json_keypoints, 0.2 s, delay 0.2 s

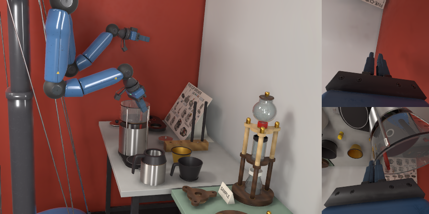R 456 -128 259, 47 19 -86, -35 94 1, 6. L 561 341 547, 95 25 -21, -25 97 0, 13. Base. Camera 54 -1849 781, 26 92 -28, 96 -26 7
{"right": {"points": [399.5, -150.5, 362.1, 460.8, -140.0, 258.6, 451.7, -115.9, 258.9]}, "left": {"points": [447.8, 311.1, 572.1, 557.3, 356.4, 547.1, 565.5, 324.8, 547.0]}, "base": [0.0, 0.0, 0.000]}

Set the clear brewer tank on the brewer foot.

{"right": {"points": [399.6, -150.9, 344.7, 459.7, -137.4, 241.3, 452.5, -118.4, 241.6]}, "left": {"points": [447.5, 311.1, 572.3, 557.0, 356.4, 547.3, 565.1, 324.8, 547.2]}, "base": [0.1, 0.0, 0.000]}
